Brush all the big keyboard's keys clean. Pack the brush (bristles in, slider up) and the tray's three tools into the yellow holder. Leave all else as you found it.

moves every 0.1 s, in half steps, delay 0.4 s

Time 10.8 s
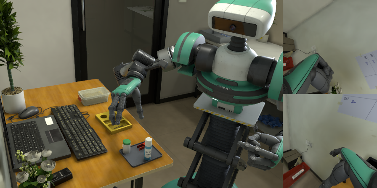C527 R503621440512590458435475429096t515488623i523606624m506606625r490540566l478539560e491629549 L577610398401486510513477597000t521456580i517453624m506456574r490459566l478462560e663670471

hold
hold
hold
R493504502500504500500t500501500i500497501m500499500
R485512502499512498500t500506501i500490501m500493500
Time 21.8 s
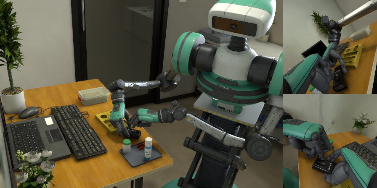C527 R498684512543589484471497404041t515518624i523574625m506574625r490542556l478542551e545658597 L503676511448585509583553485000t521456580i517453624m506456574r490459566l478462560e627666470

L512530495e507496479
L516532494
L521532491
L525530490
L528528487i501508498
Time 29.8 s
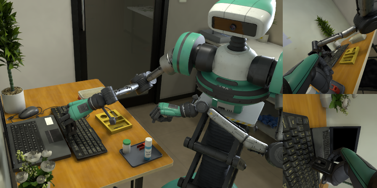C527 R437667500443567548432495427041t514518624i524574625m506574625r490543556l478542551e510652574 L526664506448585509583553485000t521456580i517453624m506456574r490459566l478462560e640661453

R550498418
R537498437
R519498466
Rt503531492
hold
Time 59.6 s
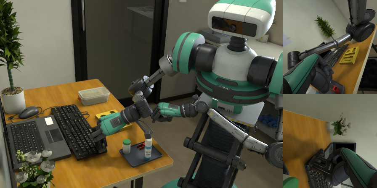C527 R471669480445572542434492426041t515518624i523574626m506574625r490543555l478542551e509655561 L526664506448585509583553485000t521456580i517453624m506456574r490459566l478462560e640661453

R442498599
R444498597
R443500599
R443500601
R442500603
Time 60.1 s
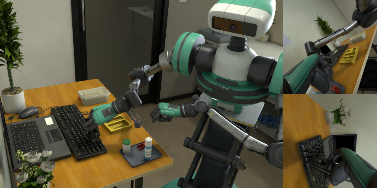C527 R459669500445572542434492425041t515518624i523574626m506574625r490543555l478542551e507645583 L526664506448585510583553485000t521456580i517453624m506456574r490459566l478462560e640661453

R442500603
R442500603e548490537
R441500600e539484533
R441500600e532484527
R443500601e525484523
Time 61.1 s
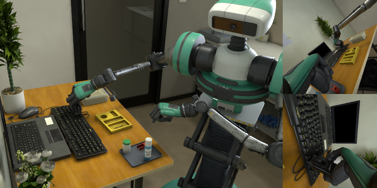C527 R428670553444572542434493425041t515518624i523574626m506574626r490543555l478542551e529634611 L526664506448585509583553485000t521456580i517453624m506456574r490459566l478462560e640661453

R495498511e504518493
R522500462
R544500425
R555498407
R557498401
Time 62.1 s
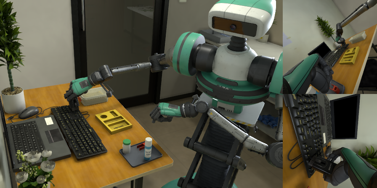C527 R426669557444571542434492425041t515518624i523574626m506574625r490543555l478542551e532637611 L526664505448585509583553485000t521456580i517453624m506456574r490459566l478462560e640661453

R557498401
R557500401
R557498399
R558500401500500500500
R558500401
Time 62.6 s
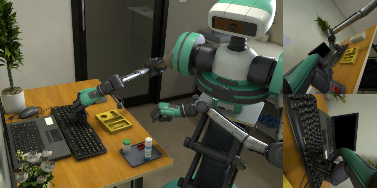C527 R443669528444572542434492426041t515518624i523574626m506574625r490543555l478542551e521642601 L526664506448585509583553485000t521456580i517453624m506456574r490459566l478462560e640661453

R558502401
R559502400
R558500401
R551498416
R539498436t501530492i500485497m499485495
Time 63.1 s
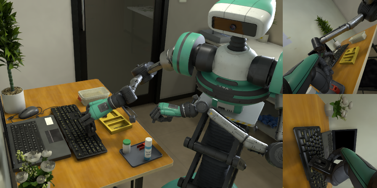C527 R457669505444571543433492426041t515518624i523574626m506574625r490543555l478542551e510645586 L526664506448585509583553485000t521456580i517453624m506456574r490459566l478462560e640661453

R522494464
R507490489
hold
hold
hold
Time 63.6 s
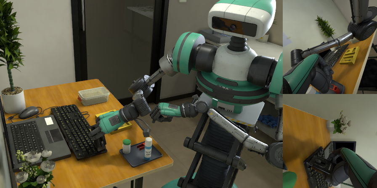C527 R470669482445571543433492426041t515518624i524574626m506574625r490543555l478542551e510656562 L526664505448585509583553485000t521456580i517453624m506456574r490459566l478462560e640661453

hold
R498498500498502501500t504530492
R496500499496506501500
R498506500
R497510503500502502500
R485508525
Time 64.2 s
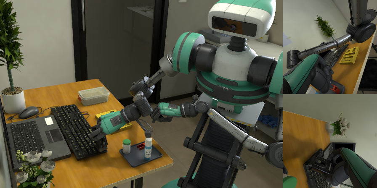C527 R471667480445572542434492426041t514518624i525573626m506574625r490543555l478542551e510656561 L526664505448585509583553485000t521456580i517453624m506456574r490459566l478462560e640661453

R471504548
R458502574501500502500
R450500588505500505500e487452590
R447498594510500509500e487442590
R447498592512502511500
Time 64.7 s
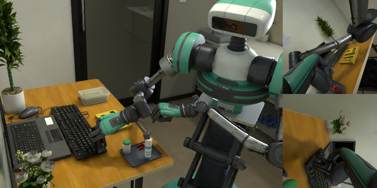C527 R470669482445572542432490428041t516518624i525574626m506573625r490543555l478542551e510656562 L526664505448585510583553485000t521456580i517453624m506456574r490459566l478462560e640661453

R450500590512502511500
R449500592508502508500
R446500596505500505500
R443500599
R443500601
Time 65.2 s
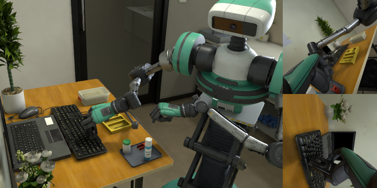C527 R455669507441565547432490427041t515518624i525574626m506573625r490543555l478542551e508641589 L526664506448585510583553485000t521456580i517453624m506456574r490459566l478462560e640661453

R442500603
R442500603
R443500601e543486534
R443500601
R443500599
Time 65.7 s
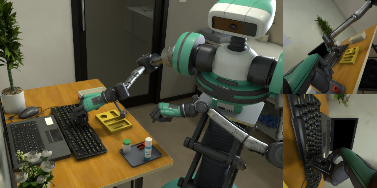C527 R442669529439562548432490427041t515518624i525573626m506573625r490543555l478542551e518636603 L526664505448585510583553485000t521456580i517453624m506456574r490459566l478462560e640661453

R443500599
R444498595
R452500583
R466500559
R496498509500500500500e505514495
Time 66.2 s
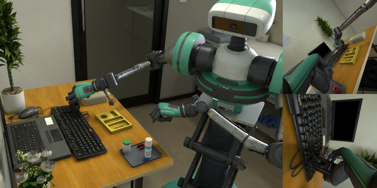C527 R426670556439562549432490427041t516518624i525574626m506573625r490543555l478542551e529633612 L526664505448585510583553485000t521456580i517453624m506456574r490459566l478462560e640660453

R522498462
R544498425
R555500407
R557500399
R557500401e477518478
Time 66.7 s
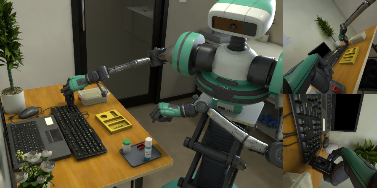C527 R417670572439562549432490427041t516518624i525574626m506573625r490543555l478542551e532632613 L526664506448585509583553485000t521456580i517453624m506456574r490459566l478462560e640660453

R557500401
R557500401
R557498399
R559500400i498485496e447510457
R559500400
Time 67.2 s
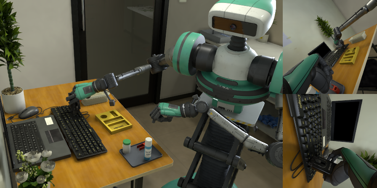C527 R430669550439562549432490427041t515518624i525573626m506573625r490543555l478542551e530638609 L526664505448585509583553485000t521456580i517453624m506456574r490459566l478462560e640660453

R557500401
R554498402497500497500
R553500406494500492500
R553500408490498489500
R551500408488498489500
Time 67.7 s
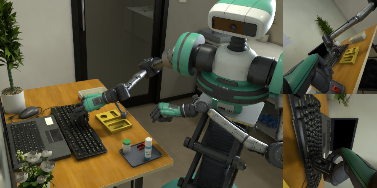C527 R446669523439562549432490427041t515518624i524573625m506573625r490543555l478542551e518641599 L526664506448585509583553485000t521456580i517453624m506456574r490459566l478462560e640661453

R551502406490498489500
R553502408492498492500
R547500421495498495500
R536498439
R521494466
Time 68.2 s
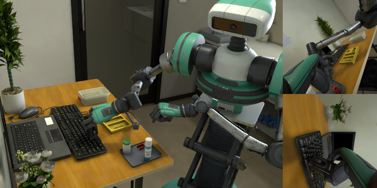C527 R460669499442568545431490428041t515518624i524573625m506573625r490543555l478542551e510651579 L526664506448585509583553485000t521456580i517453624m506456574r490459566l478462560e640661453

R507490489
R500492500
hold
hold
hold
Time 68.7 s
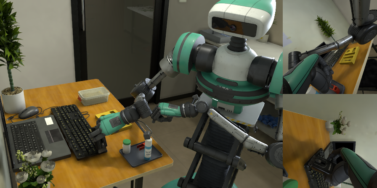C527 R471668480445572542432490428041t515518624i524573625m506573625r490543555l478542551e512658560 L526664505448585509583553485000t521456580i517453624m506456574r490459566l478462560e640661453

R487496486507500506500
R472494472515498512500
R465494466519498515500
R461494465517498515500
R446492461510498509500
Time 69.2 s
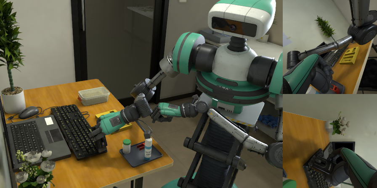C527 R470667479444570543432490427041t515518624i524573625m506573625r490543555l478542551e512658558 L526664506448585509583553485000t521456580i517453624m506456574r490459566l478462560e640661453

R432494460
R451502473
R479508495
R486508521
R474504545e487488550
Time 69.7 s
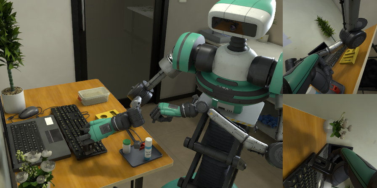C527 R458665471437559551433493426041t515518624i524573625m506573625r490543555l478542551e509656549 L526664505448585509583553485000t521456580i517453624m506456574r490459566l478462560e640661453

R459502570
R449500584
R447500592
R447498594
R445498593
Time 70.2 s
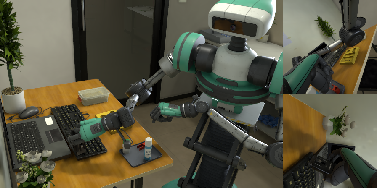C527 R449667477437559550434493426041t516518624i524573625m506573625r490543555l478542551e506653554 L526664505448585509583553485000t521456580i517453624m506456574r490459566l478462560e640660453

R445498591500500502500
R445498591
R447498592
R448498590
R448500590
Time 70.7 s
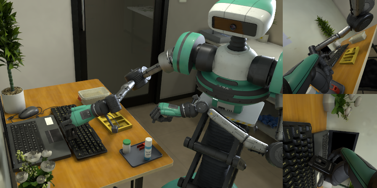C527 R436667499437559550434493425041t516518624i524573625m506573625r490543555l478542551e503646573 L526664505448585510583553485000t521456580i517453624m506456574r490459566l478462560e640660453

R447500592
R447500592
R449500594
R450500590e524494529
R458500576e515490522
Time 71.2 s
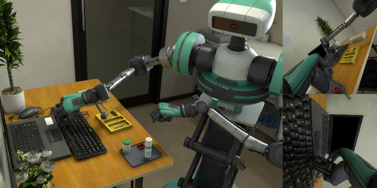C527 R421668522437559550434492425041t516518624i524573625m506573625r490543555l478542551e506635591 L526664505448585510583553485000t521456580i517453624m506456574r490459566l478462560e640660453

R470500554
R496500509
R519498466t501531492i497484497m501486496
R539496429
R549498414
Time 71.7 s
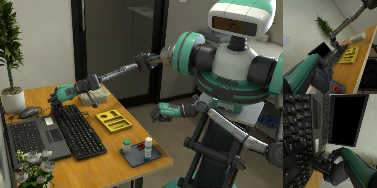C527 R408668544437559550434492425041t516518624i524573625m506573625r490543555l478542551e512633600 L526664506448585509583553485000t521456580i517453624m506456574r490459566l478462560e640660453

R553498408
R553498408e466494464
R553498408
R555498409
R555500409
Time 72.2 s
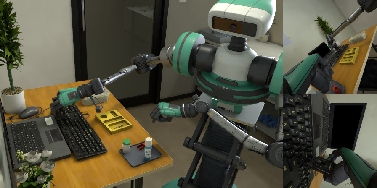C527 R416668531436559550434492425041t515518624i523573626m507573625r490543555l478542551e510634597 L526664505448585509583553485000t521456580i517453624m506456574r490459566l478462560e640661453

R554502411
R553502408
R555500409
R555500409
R555500409
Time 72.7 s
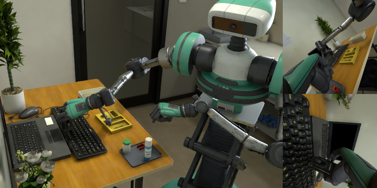C527 R432667505437559550434492426041t515518624i523573626m507573626r490543555l478542551e502638581 L526664506448585509583553485000t521456580i517453624m506456574r490459566l478462560e640661453

R555500409
R554500411
R544500425t504531492i499485496
R533498443
R518494470
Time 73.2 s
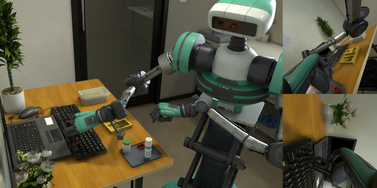C527 R445667483437559550434492426041t515518624i523573626m507574626r490543555l478542551e503649563 L526664506448585509583553485000t521456580i517453624m506456574r490459566l478462560e640661453

R506490491
hold
R500496502
hold
hold
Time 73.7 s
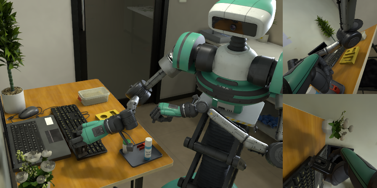C527 R454666468437559550434492426041t516518624i524573625m507573626r490543555l478542551e507653546 L526664505448585509583553485000t521456580i517453624m506456574r490459566l478462560e640661453

R500488500
R500478500
R500472500
R502474500
R502482500
hold
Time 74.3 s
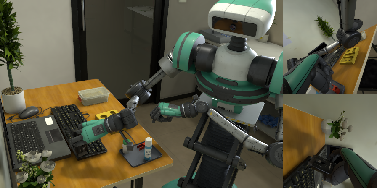C527 R454665468437559550434492425041t516518625i524574625m507573626r490543555l478542551e507653546 L526664505448585509583553485000t521456580i517453624m506456574r490459566l478462560e640661453

hold
R500500500
hold
B497498501
B492493503
